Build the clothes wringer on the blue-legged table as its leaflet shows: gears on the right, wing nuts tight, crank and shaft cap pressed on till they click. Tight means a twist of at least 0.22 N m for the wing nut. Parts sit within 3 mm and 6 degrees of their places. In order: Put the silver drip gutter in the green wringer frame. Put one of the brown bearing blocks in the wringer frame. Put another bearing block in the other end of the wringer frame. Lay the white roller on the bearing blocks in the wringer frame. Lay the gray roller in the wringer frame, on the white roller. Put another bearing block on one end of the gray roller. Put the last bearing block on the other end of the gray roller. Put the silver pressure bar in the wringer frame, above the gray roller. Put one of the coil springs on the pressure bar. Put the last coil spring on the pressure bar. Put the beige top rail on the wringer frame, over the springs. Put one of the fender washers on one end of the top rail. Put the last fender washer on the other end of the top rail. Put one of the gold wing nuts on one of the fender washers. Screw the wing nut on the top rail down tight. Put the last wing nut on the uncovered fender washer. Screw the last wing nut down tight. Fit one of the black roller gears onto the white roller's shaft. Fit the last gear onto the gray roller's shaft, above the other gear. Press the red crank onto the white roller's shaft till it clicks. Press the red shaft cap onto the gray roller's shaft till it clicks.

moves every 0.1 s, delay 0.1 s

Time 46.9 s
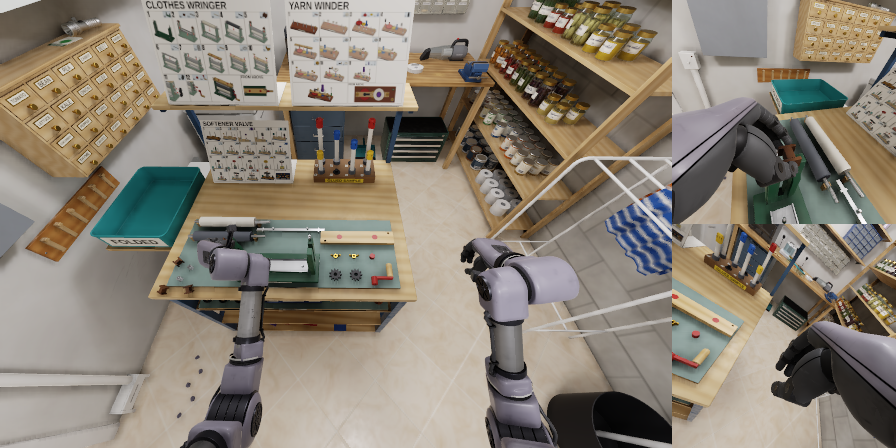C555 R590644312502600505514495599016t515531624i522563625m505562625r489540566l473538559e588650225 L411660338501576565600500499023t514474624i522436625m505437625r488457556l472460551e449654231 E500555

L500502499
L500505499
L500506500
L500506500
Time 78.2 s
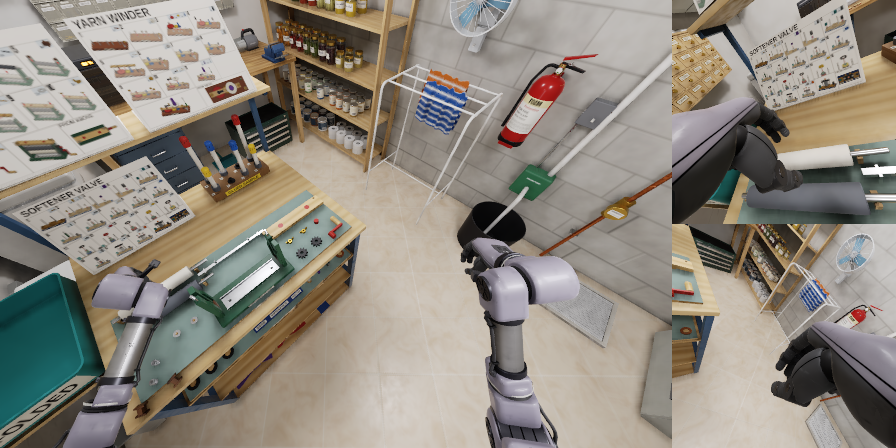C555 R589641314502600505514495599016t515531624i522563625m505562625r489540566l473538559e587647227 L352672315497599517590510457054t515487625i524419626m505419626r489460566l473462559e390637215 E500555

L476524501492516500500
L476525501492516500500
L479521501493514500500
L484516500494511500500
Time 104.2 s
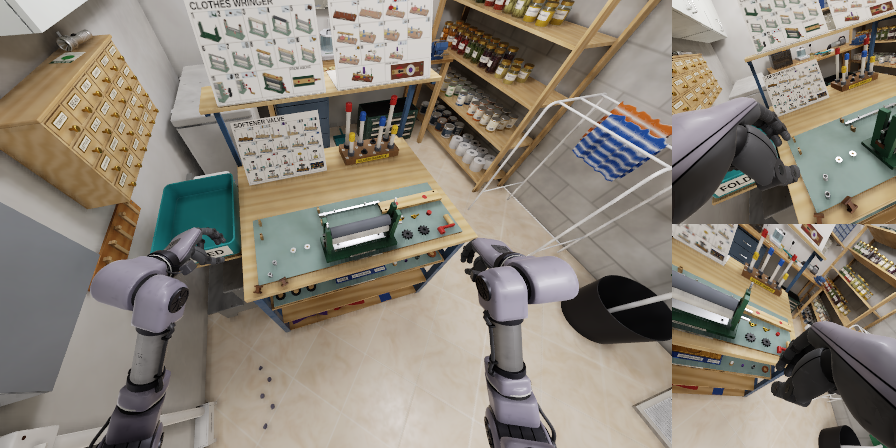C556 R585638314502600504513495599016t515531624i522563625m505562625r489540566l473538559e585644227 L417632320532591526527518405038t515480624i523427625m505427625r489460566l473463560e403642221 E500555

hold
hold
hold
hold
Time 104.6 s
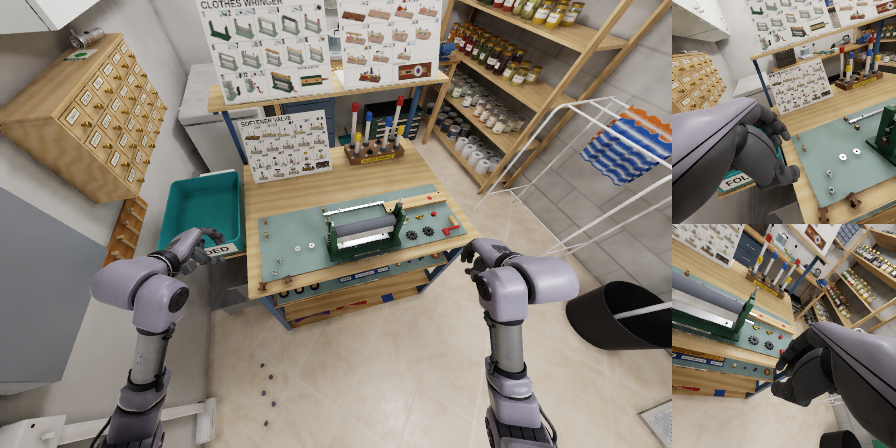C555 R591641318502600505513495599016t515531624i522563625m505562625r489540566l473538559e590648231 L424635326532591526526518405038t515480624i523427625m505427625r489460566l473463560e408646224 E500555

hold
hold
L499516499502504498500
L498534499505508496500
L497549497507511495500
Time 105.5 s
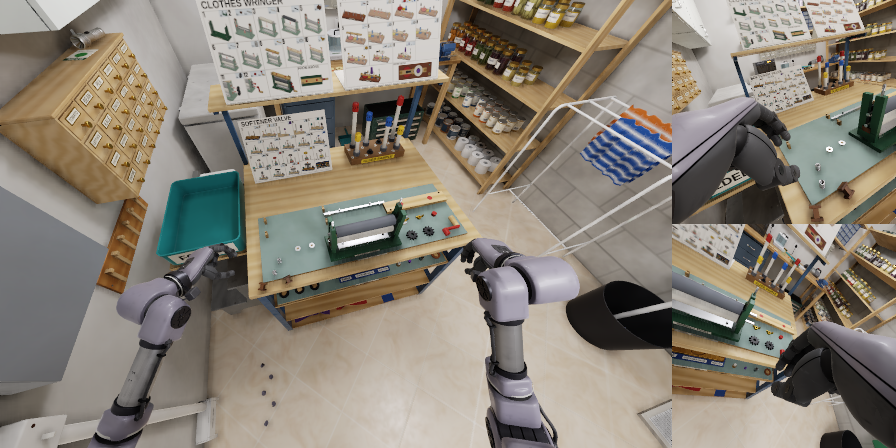C555 R591641318502600505513495599016t515531624i522563625m505562625r489540566l473538559e590648231 L423659325546584528509527404038t515480624i523427625m505427625r489460566l473463560e400644208 E500555

L495560497509513493500
L495560498509513493500
L495557499509512493500
L496550499508511494500
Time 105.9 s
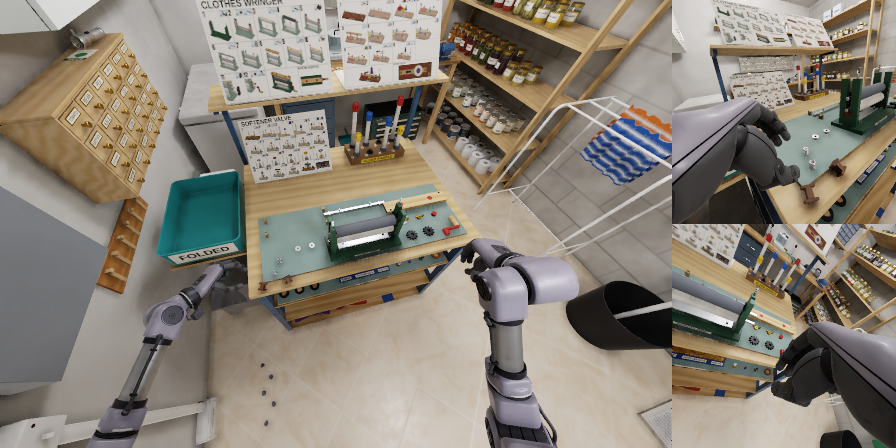C555 R591642318502600505514495599016t515531624i522563625m505562625r489540566l473538559e590648231 L422684324560575528495539408038t515480624i523427625m505427625r489460566l473463560e399643209 E500555

L497540499507509495500
L499523499504506497500
hold
hold
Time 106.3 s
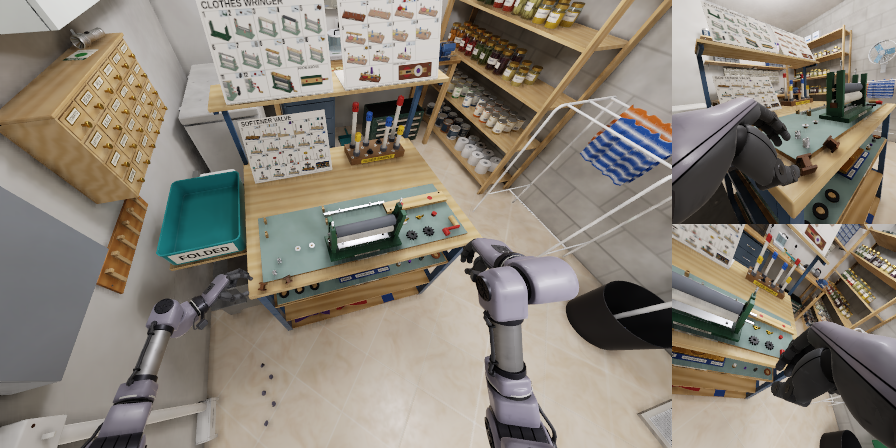C555 R591641318502600505514495599016t515531624i522563625m505562625r489540566l473538559e590648231 L422700323568568527487548413038t515480624i523427625m505427625r489460566l473463560e402644221 E500555

hold
L510502503
L521505506499499499500
L525509506
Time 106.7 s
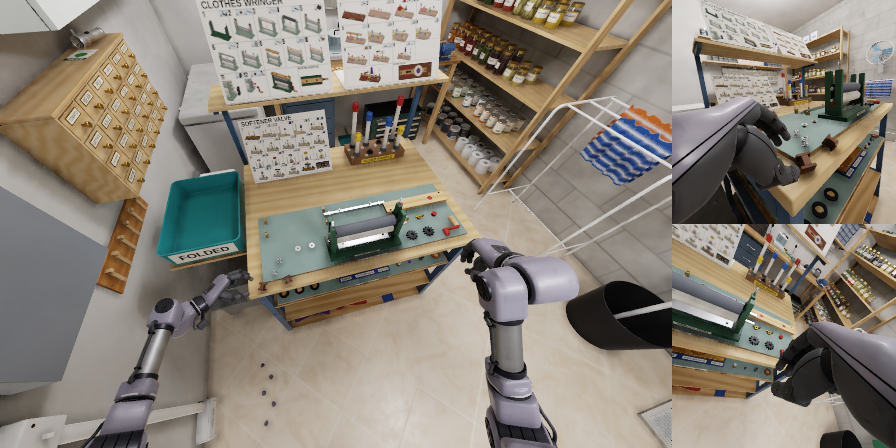C555 R591642318502600505513495599016t515531624i522563625m505562625r489540566l473538559e590648231 L423700324568568526486548413038t515480624i523427625m505427625r489460566l473463560e403644221 E500555

L521513505499500499500
L511517503
L504517501
L500511500
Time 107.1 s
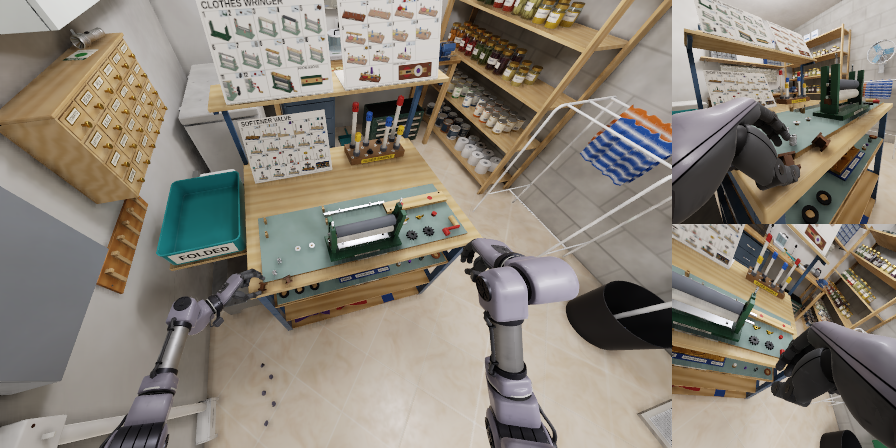C555 R591641318502600505514495599016t515531624i522563625m505562625r489540566l473538559e590648231 L432706326569567526487547413038t515480624i523427625m505427625r489460566l473463560e410647224 E500555

hold
hold
hold
Lt498498500i500503500m500503500
Lt498497500i500504500m500504500
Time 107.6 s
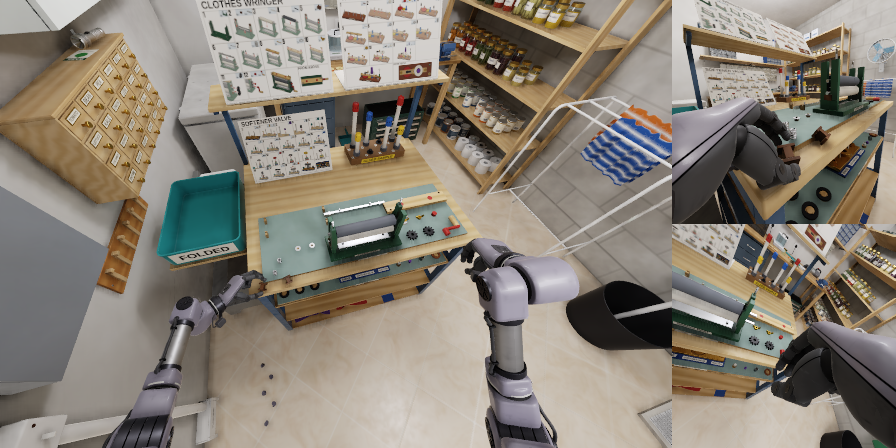C555 R591642318502600505513495599016t515531624i522563625m505562625r489540566l473538559e590648231 L432708326569567526487547413037t517478624i523427625m505427625r489460566l473463560e411647226 E500555

Lt499497500i500504500m500504500
Lt499497500i500504500m500504500
Lt499497500i500504500m500504500
Lt499497500i500504500m500504500
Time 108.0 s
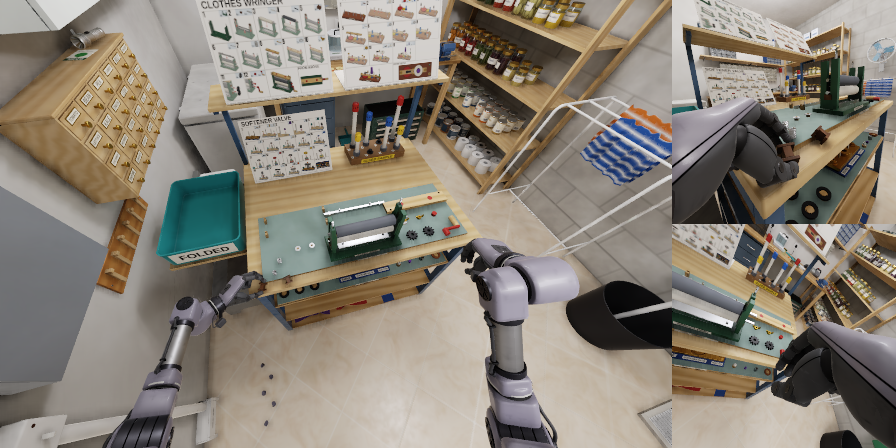C555 R591641318502600505513495599016t515531624i522563625m505562625r489540566l473538559e590648231 L432708326569567526487547413028t516475624i522432625m505431625r489460566l473463560e411647226 E500555

L500500500t500500501i500504500m500505500
Lt500498500i500501500m500501500
Lt501492498i500502499m500503499r500500498l500499498
Lt501486496i500505498m500505497r500500497l500500497
L500493500r500500497
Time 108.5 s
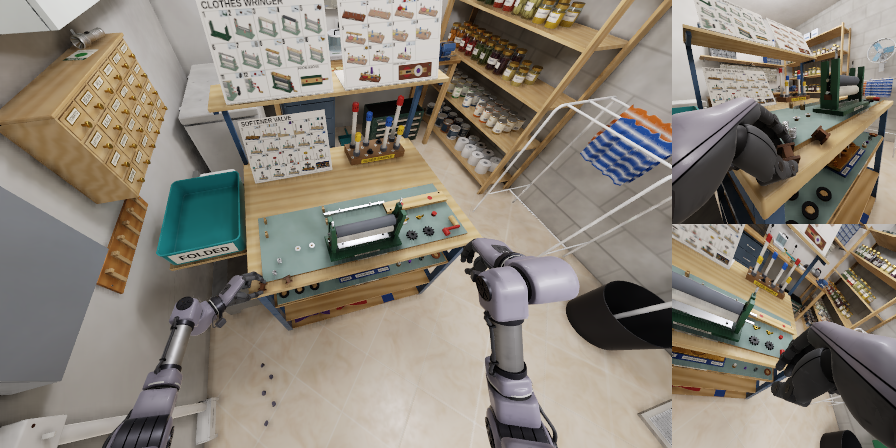C555 R591641318502600505513495599016t515531624i522563625m505562625r489540566l473538559e590648231 L432708326569567526487547413024t515472624i522434625m505434625r489460565l473462559e411647226 E500555

L500480500t501487496i499508498m500508497r500500497l500500498
L499474499497497499500r500500497l500500498
L499478498492493499500r500500497l500500498
L499485498489489498500m500507498r500499497l500500498
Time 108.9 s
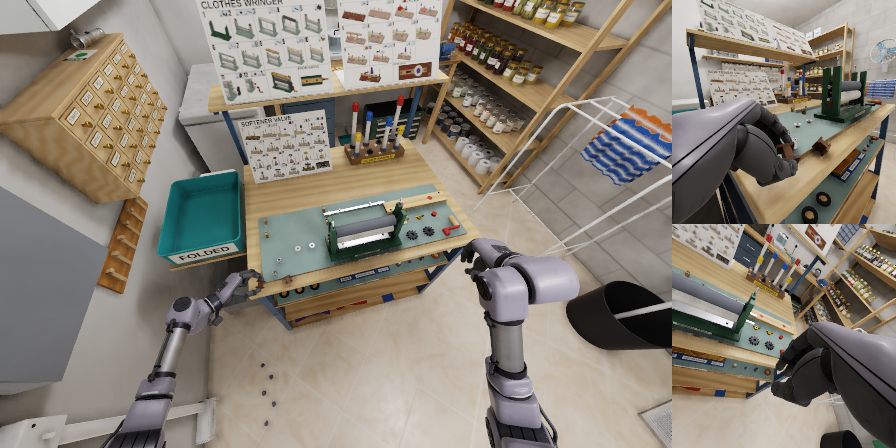C555 R591641318502600505513495599016t515531624i522563625m505562625r489540566l473538559e590648231 L431701325569568526490544411023t515472624i522435625m505435625r489460560l473463556e409647221 E500555

L499491499489486497500
L498496499490484497500t501486497r500499498l500499498
L498498500492483497500
L498499501493483496500
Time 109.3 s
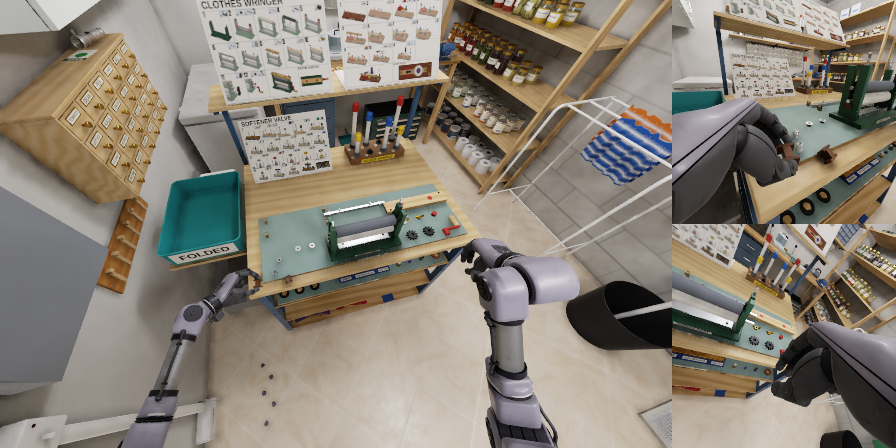C555 R591641318502600505513495599016t515531624i522563625m505562625r489540566l473538559e590648231 L430697325566570528510529405023t515472624i522435625m505435625r488459558l473462553e410649212 E500555

L497500501493483496500r500499499l500499498
L497499500494482496500
L498499499495481496500
L498498499495482496500
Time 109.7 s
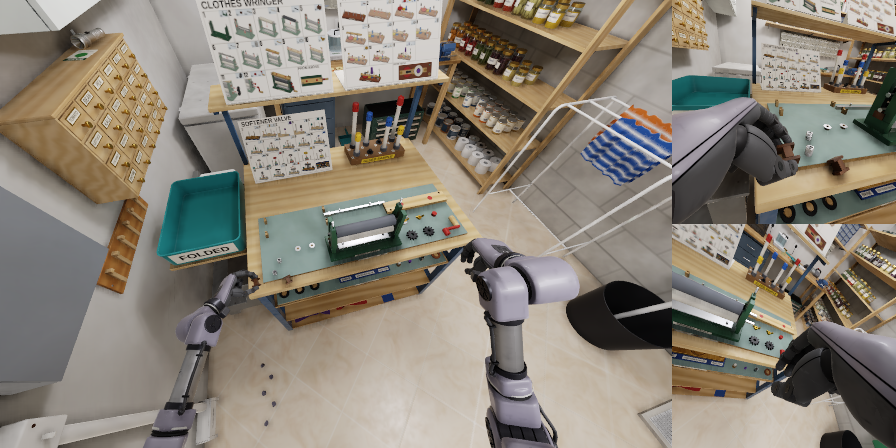C555 R591641318502600505513495599016t515531624i522563625m505562625r489540566l473538559e590648231 L428696326562569538535520408023t515472624i522435625m505435625r488458556l473461551e418653206 E500555

L497496499495481496500t501486496r500499499l500499500
L495493498495481496500
L495492495495481496500
L492491494496482497500
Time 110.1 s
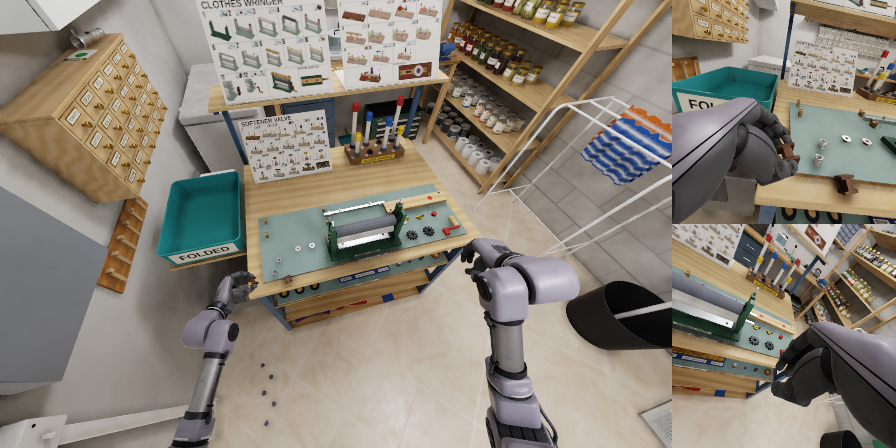C555 R591641318502600505513495599016t515531624i522563625m505562625r489540566l473538559e590648231 L426694325555568549559510420023t515472624i522435625m505435625r488457556l472460551e427655202 E500555

L488488495496481498500
L483485494496480498500
L478483493497480498500
L473481491497481499500
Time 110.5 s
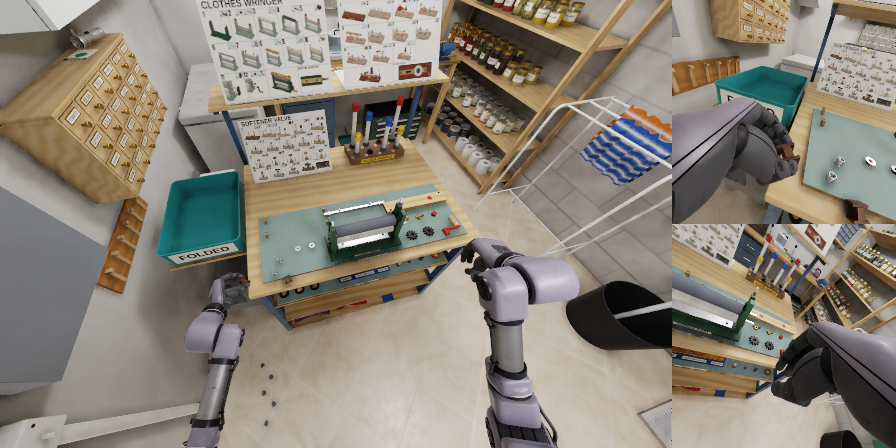C555 R591641318502600505513495599016t515531624i522563625m505562625r489540566l473538559e590648231 L420688323543569558578504438023t515472624i522435625m505435625r488457556l472460551e432656199 E500555

L470479491497481499500
L467477490498480500500
L465475489498480500500
L462472488498480500500
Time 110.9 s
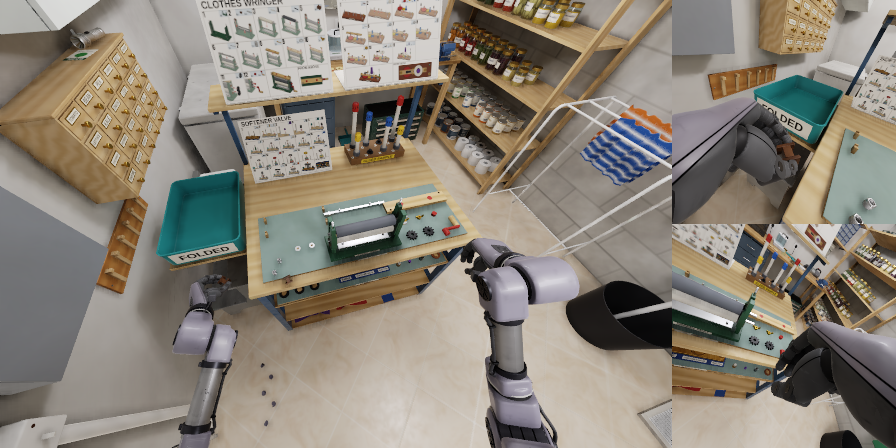C555 R591641318502600505513495599016t515531624i522563625m505562625r489540566l473538559e590648231 L407679319526570566592502462023t515472624i522435625m505435625r488457556l472460551e428655197 E500555

L460469488498480500500
L461468488498481500500
L462468488498481500500
L462467488498481500500
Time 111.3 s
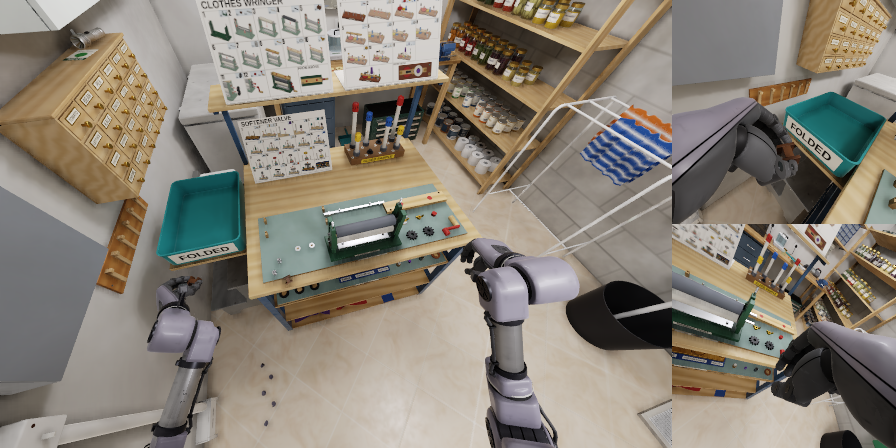C555 R591641318502600505513495599016t515531624i522563625m505562625r489540566l473538559e590648231 L391665314508572569599500488023t515472624i522435625m505435625r488457556l472460551e417652197 E500555

L462467488498480499500
L463466488497480500500
L465467489497480500500
L467470490497480500500
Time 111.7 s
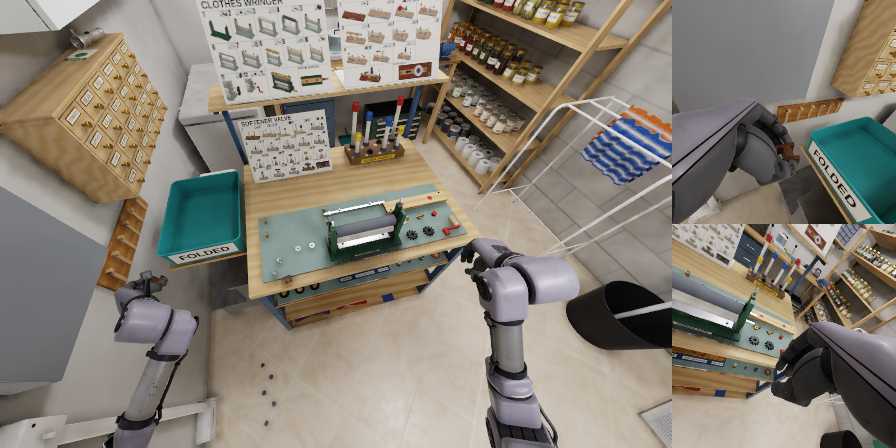C555 R591641318502600505513495599016t515531624i522563625m505562625r489540566l473538559e590648231 L375651309490573568599500515023t515472624i522435625m505435625r488457556l472460551e403646202 E500555

L467470490498480500500
L470473490498481500500
L473474490499482500500
L480481492499487500500
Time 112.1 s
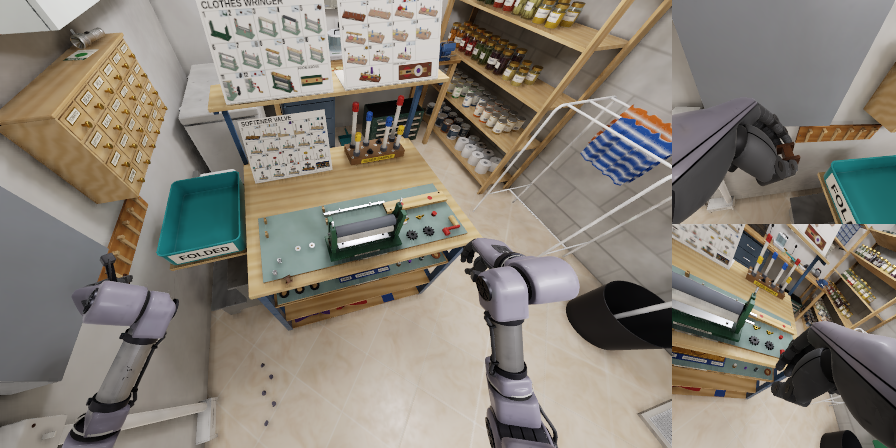C555 R591642318502600505513495599016t515531624i522563625m505562625r489540566l473538559e590648231 L361639304472574561591500542023t515472624i522435625m505435625r488457556l472460551e393639210 E500555

L490491496499493500500
hold
hold
hold
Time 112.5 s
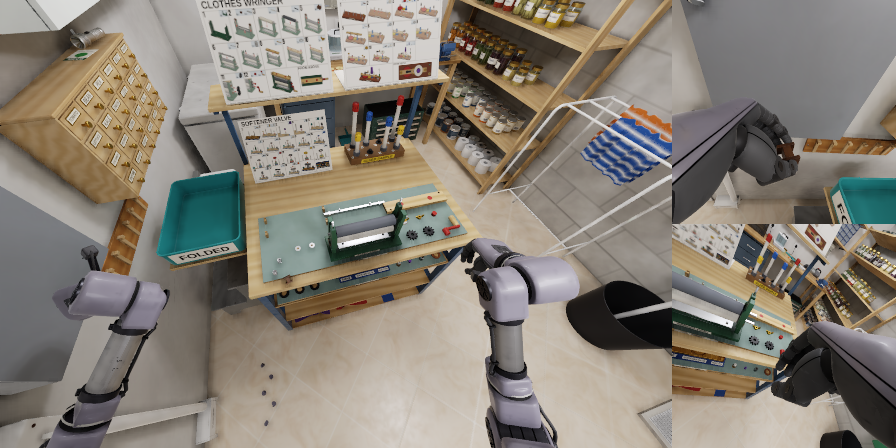C555 R591641318502600505513495599016t515531624i522563625m505562625r489540566l473538559e590648231 L358635303467574558587500550023t515472624i522435625m505435625r488457556l472460551e390636214 E500555

B501498499
B503492497
B507484494
B510475491
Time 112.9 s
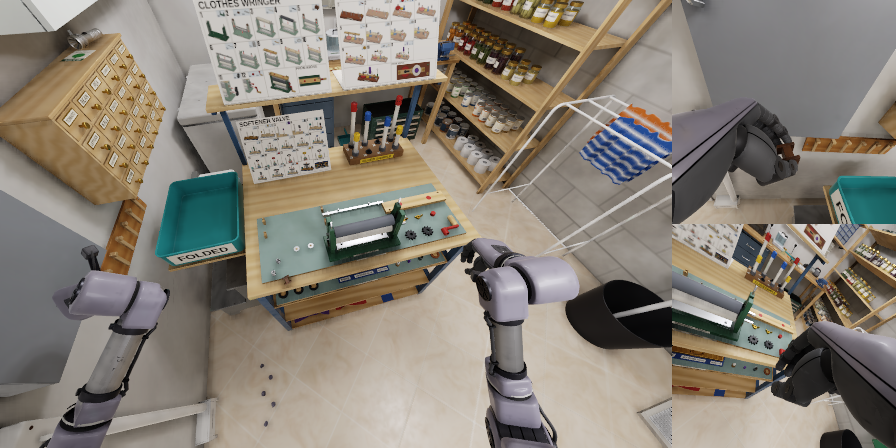C555 R592642318502600505514495599016t515531624i522563625m505562625r489540566l473538559e590648231 L358635303467574558587500549023t515472624i522435625m505435625r488457556l472460551e390636214 E500555

B514466488
B517458486
B519452484
B521446481
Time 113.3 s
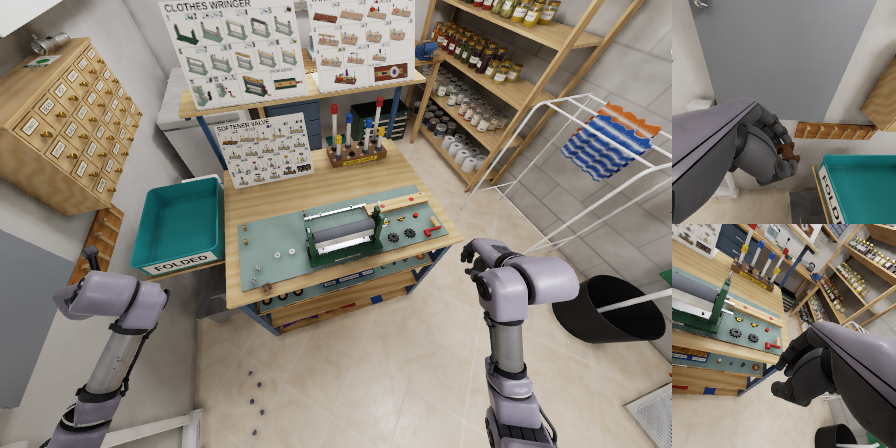C555 R592642317502600505515495599016t515531624i522563625m505562625r489540566l473538559e586648229 L358636305468574559588500548023t515472624i522435625m505435625r488457556l472460551e386636215 E500555

B523440479
B524438478
B525434477
L500500500 B526432477
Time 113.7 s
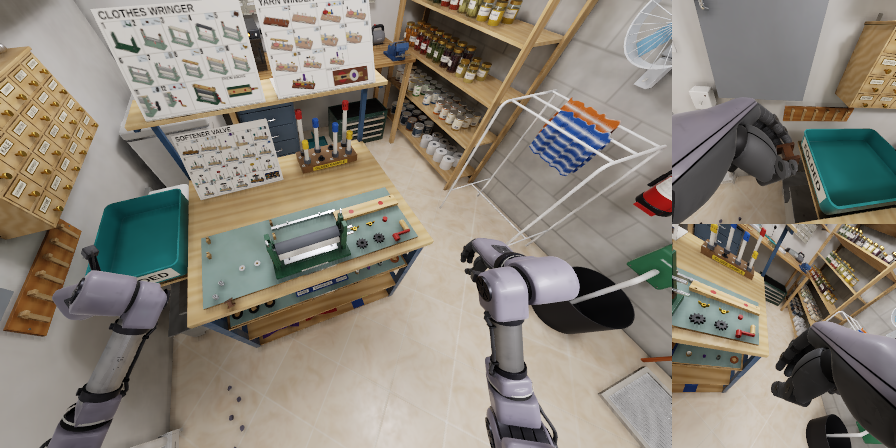C555 R594640317502600505514495599016t515531624i522563625m505562625r489540566l473538559e589646229 L360633304467574558587500549023t515472624i522435625m505435625r488457556l472460551e389634213 E500555

B526433477
B525434477
B525435477
Li500506499 B524438478
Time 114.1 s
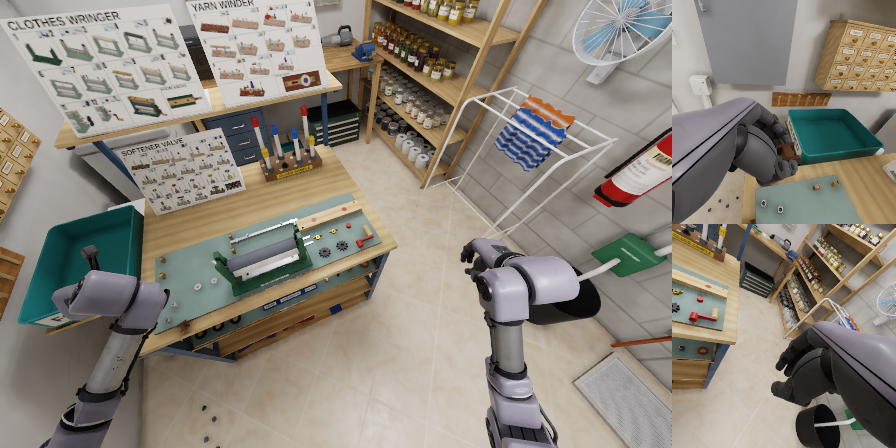C555 R594640313502600505515495599016t515531624i522563625m505562625r489540566l473538559e587647225 L359634301468574559588500548023t515472624i522435625m505435625r488457556l472460551e387635210 E500555

B522443480
B520448482
B518455484
B515461486
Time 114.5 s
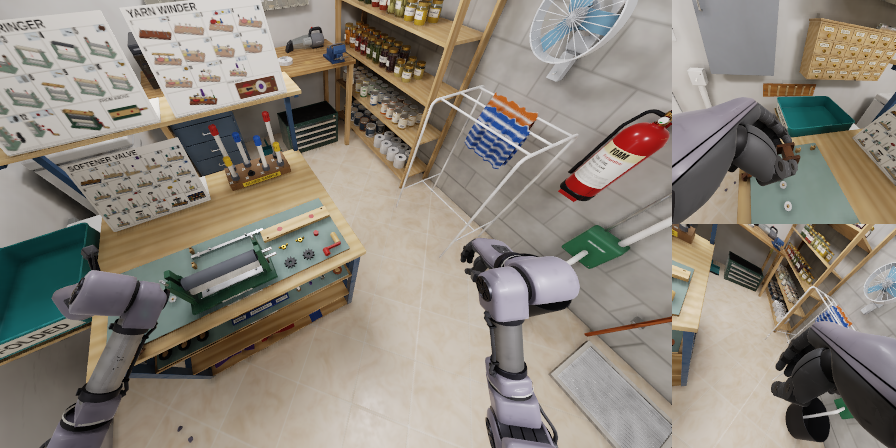C555 R592642314502600505514495599016t515531624i522563625m505562625r489540566l473538559e587648227 L358636301467574558587500549023t515472624i522434625m505434625r488457556l472460551e387636211 E500555

B512470489
B509479493
B505488496
hold
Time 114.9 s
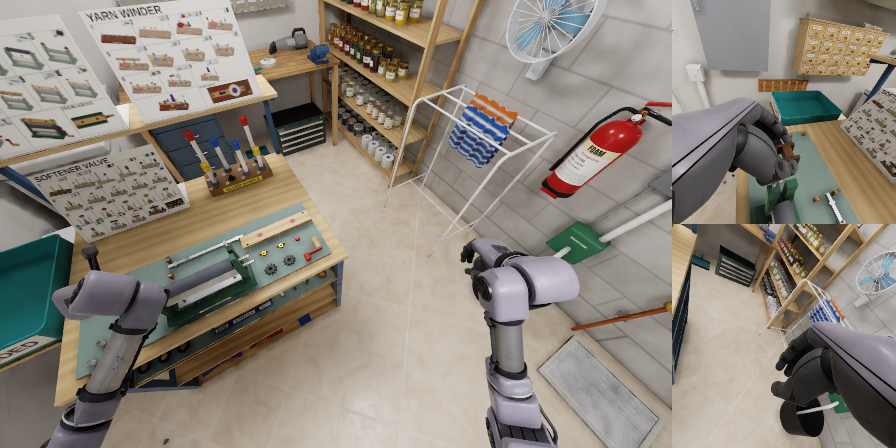C555 R593641311502600505515495599016t515531624i522563625m505562625r489540566l473538559e589647224 L359635300468574559587500549023t515472624i522434625m505434625r488457556l472460551e389636210 E500555

hold
hold
hold
hold
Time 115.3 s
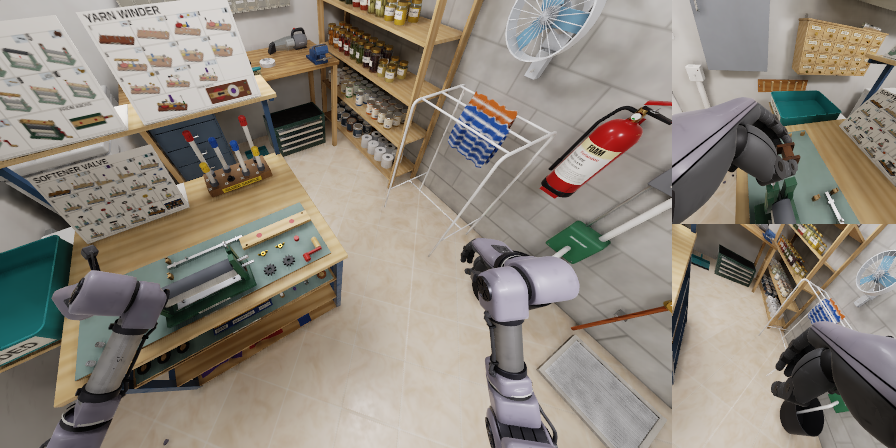C555 R589638314502600505514495599016t515531624i522563625m505562625r489540566l473538559e587644227 L355632300467574558587500549023t515472624i522434625m505434625r488457556l472460551e387632211 E500555

hold
L499515501
L499531502
L500541501
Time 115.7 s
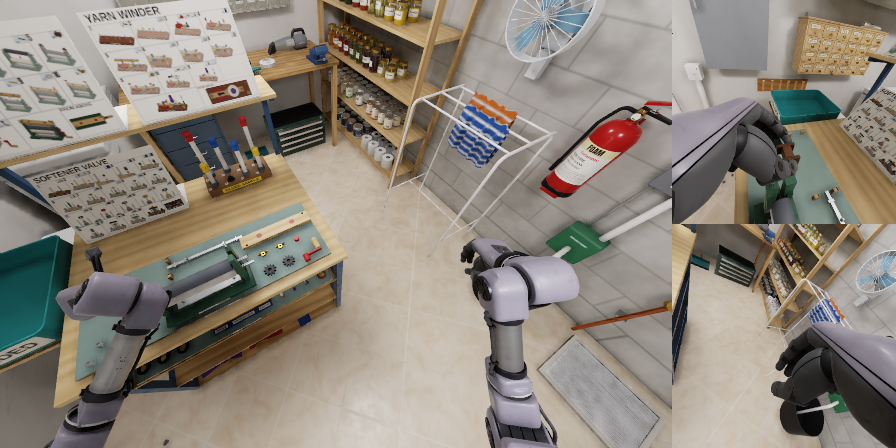C555 R589638314502600505514495599016t515531624i522563625m505562625r489540566l473538559e587644227 L355636300467574558587500549023t515472624i522434625m505434625r488457555l472460551e388633210 E500555

L500540500
L499536500
L499529500
L500516500
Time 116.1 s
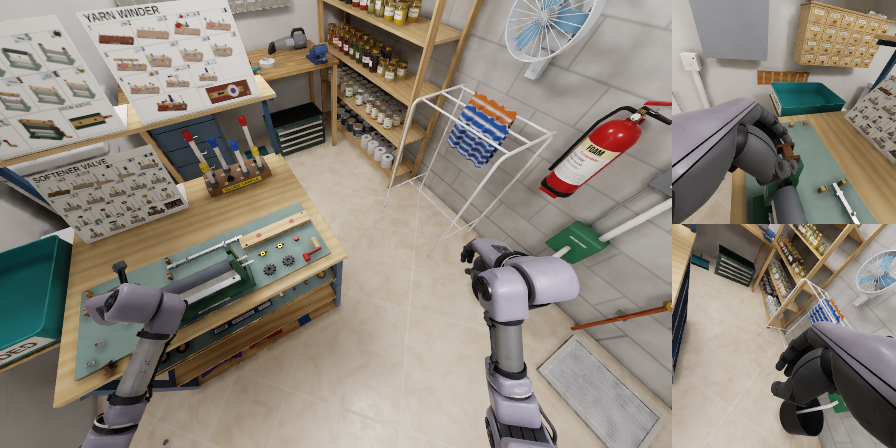C555 R589638314502600505514495599016t515531624i522563625m505562625r489540566l473538559e587644227 L354652300467574558587500549023t515472624i522434625m505434625r488457556l472460551e395639207 E500555

L500506500
L500500500
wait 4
L499499500
hold
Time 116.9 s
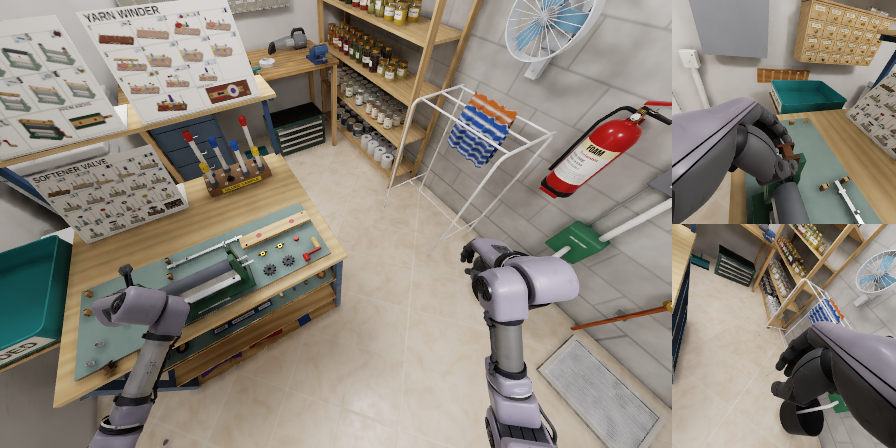C555 R589638314502600505514495599016t515531624i522563625m505562625r489540566l473538559e587644227 L355654300467574558587500549023t515472624i522434625m505434625r488457555l472460551e397640206 E500555

hold
hold
L502499500
L503499501500501500500
L502499501
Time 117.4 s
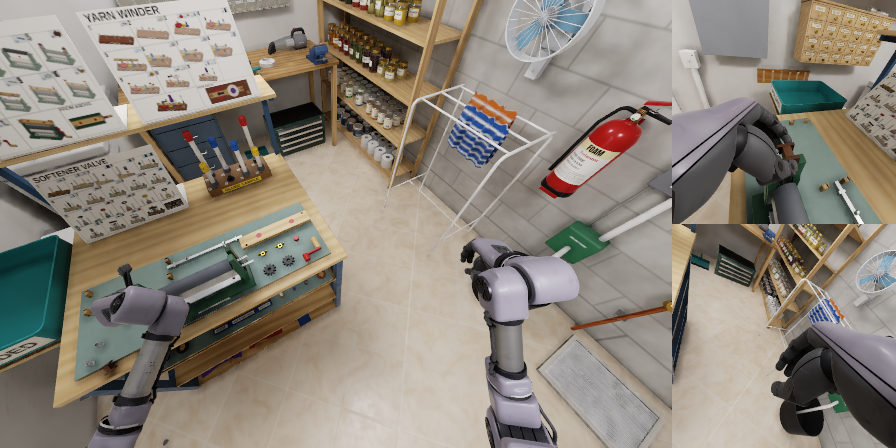C555 R589638314502600505514495599016t515531624i522563625m505562625r489540566l473538559e587644227 L354654300467574558587500549023t515472624i522434625m505434625r488457555l472460551e397640206 E500555

L501500500
L500502500
L500505500
L500507500
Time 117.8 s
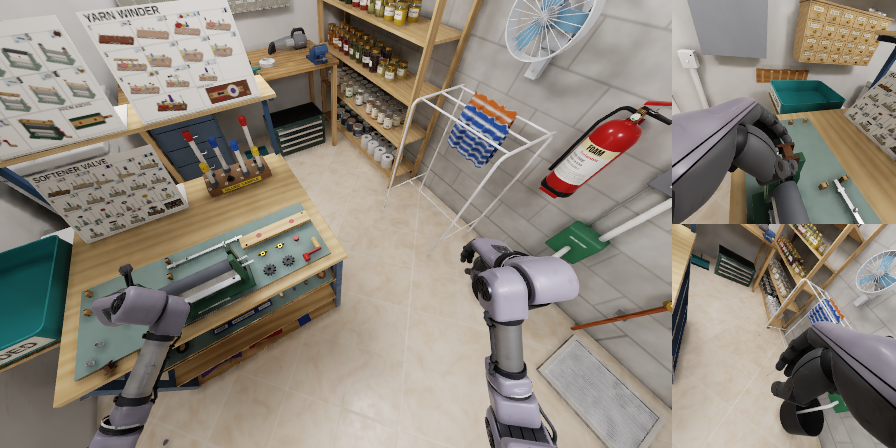C555 R589638314502600505514495599016t515531624i522563625m505562625r489540566l473538559e587644227 L355654301468574559587500548023t515472624i522434625m505434625r488457555l472460551e397640206 E500555

L500507499
L500504500
hold
hold
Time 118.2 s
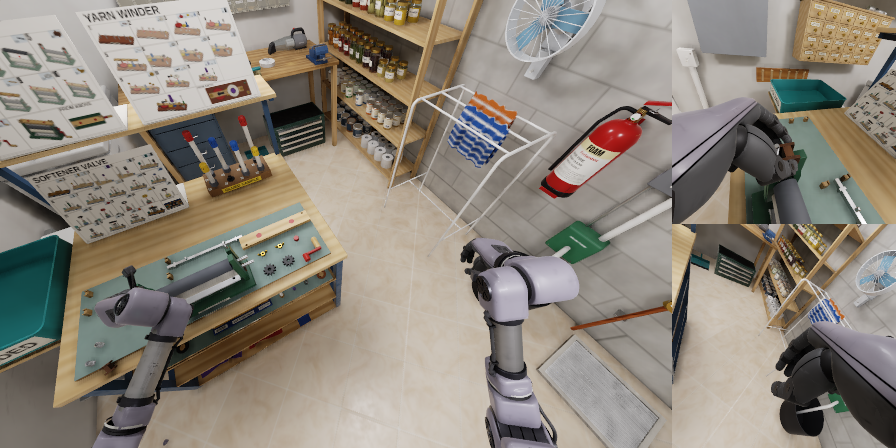C555 R589638314502600505514495599016t515531624i522563625m505562625r489540566l473538559e587644227 L355656301467574559587500548023t515472624i522434625m505434625r488457555l472460551e398641206 E500555

L501512500
L501523500
L501526499
L501521499
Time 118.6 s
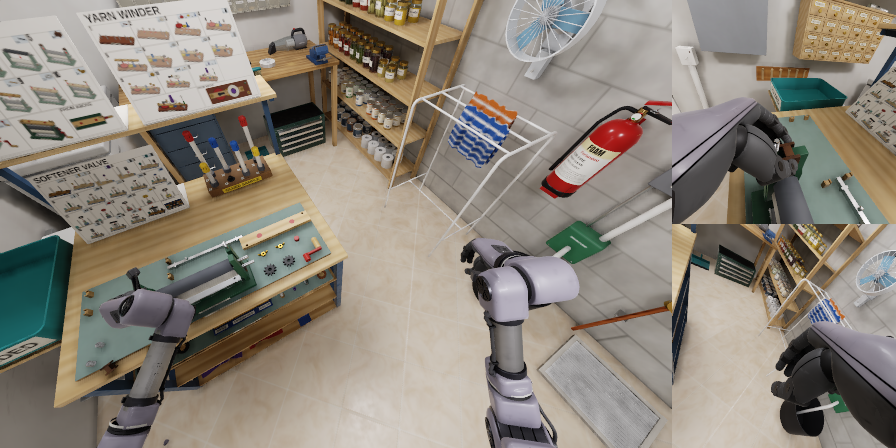C555 R589638314502600505514495599016t515531624i522563625m505562625r489540566l473538559e587644227 L355660301467574559587500548023t515471624i522434626m505434625r488457555l472460551e400642205 E500555

L501512499
hold
hold
hold
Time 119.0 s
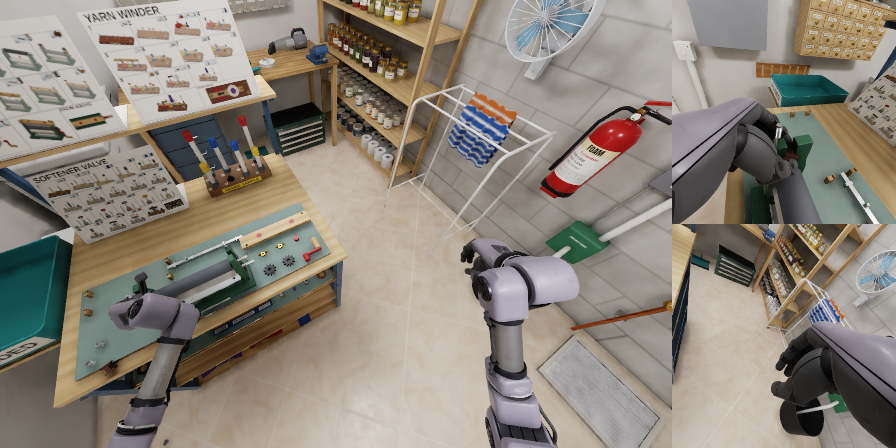C555 R589638314502600505514495599016t515531624i522563625m505562625r489540566l473538559e587644227 L355666301467574559587500548023t516472624i522434626m505434626r488457555l472460551e402643205 E500555

Lt500494499i500504499m500504499
Lt500501500i500501500m500501500
Li500499500m500499500
hold
Lt500501500i500499500m500499500
Li500499500m500499500
Lt500504500i500496500m500496500
Lt500503500
Li500498500m500498500r500501502l500501502
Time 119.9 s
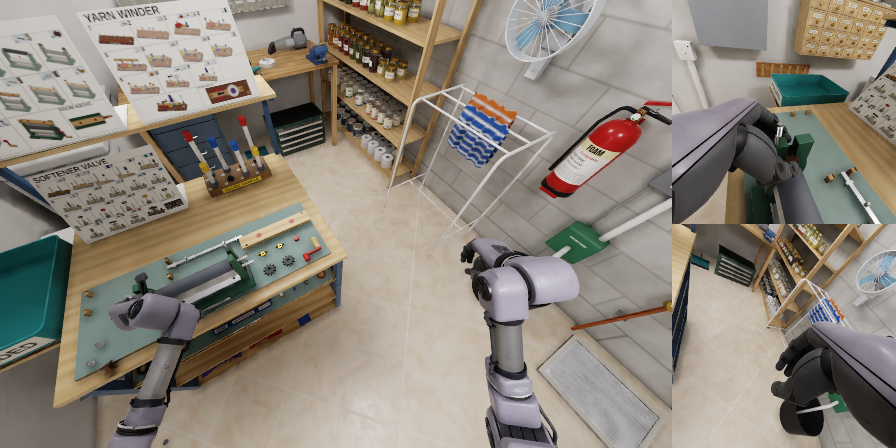C555 R589638314502600505514495599016t515531624i522563625m505562625r489540566l473538559e587644227 L355666300468574559587500548031t516475624i523429626m505429626r488457555l472460551e402643205 E500555

Lr500501505l500501504
L503494496r500501505l501502505
L507484488t500501500m500501499r500501505l500501505
L509481477498500499500t500503500i500498499m500498499r500501505l500501504
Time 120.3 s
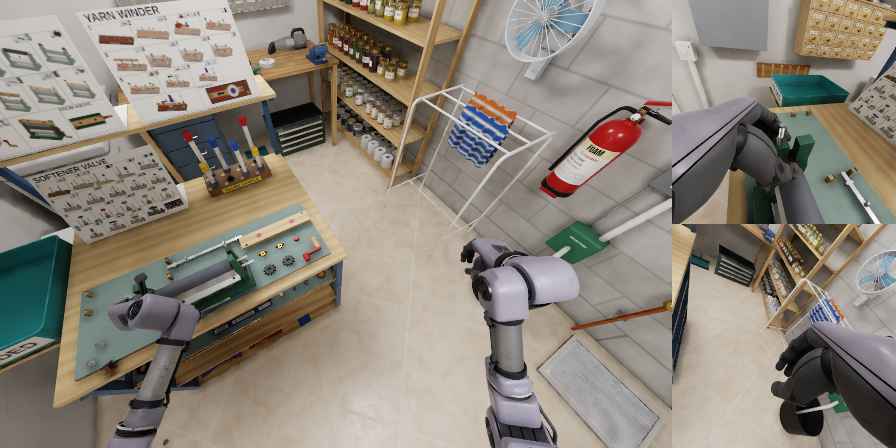C555 R589638314502600505514495599016t515531624i522563625m505562625r489540566l473538559e587644227 L356664299468574559587500549033t515476624i523428626m505428626r488458560l473462556e402643204 E500555

L509486467495499496500r500501504
L500501463492498492500m500498500r500501503
L485517464489497489500l500500501
L471527467487496488500
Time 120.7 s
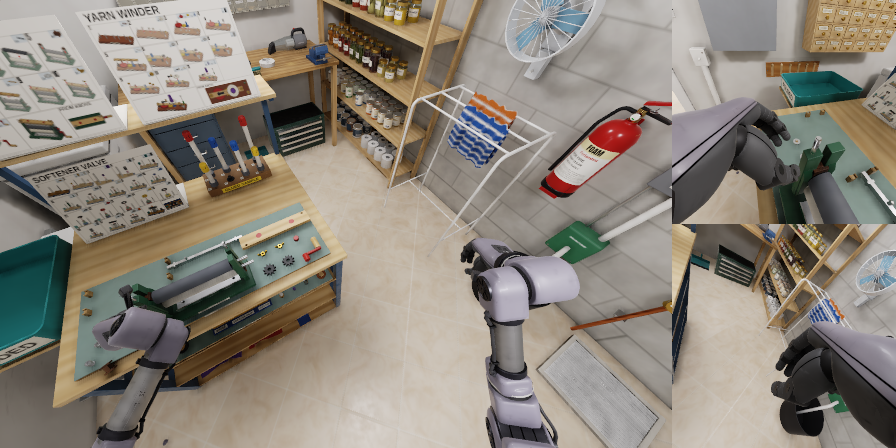C555 R589638314502600505514495599016t515531624i522563625m505562625r489540566l473538559e587644227 L358662286472581552586497550038t515479624i523426625m505427625r489460565l473463559e393638194 E500555

L465529470486494488500
L462529471485493487500
L463528471485493488500
L463528471485493489500
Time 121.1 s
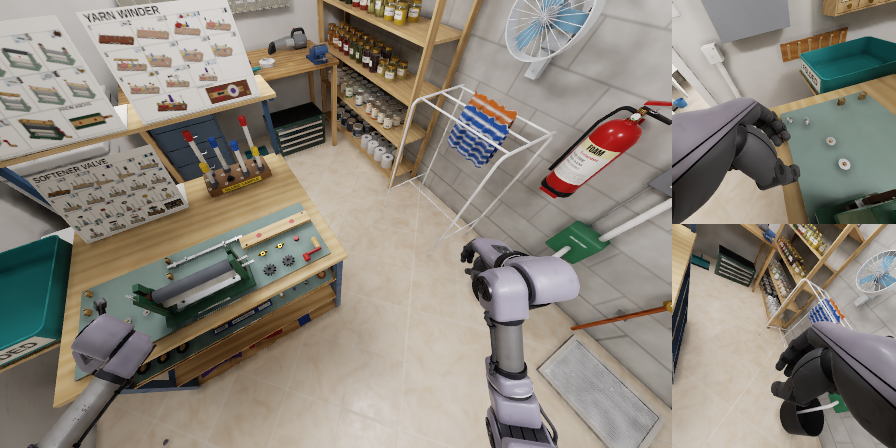C555 R589638314502600505514495599016t515531624i522563625m505562625r489540566l473538559e587644227 L343675273484593533581493558038t515479624i523426625m505427625r489460566l473462560e376620190 E500555

L463530471484492490500
L466527474485493492500
L471524476487494493500
L480517482491496495500
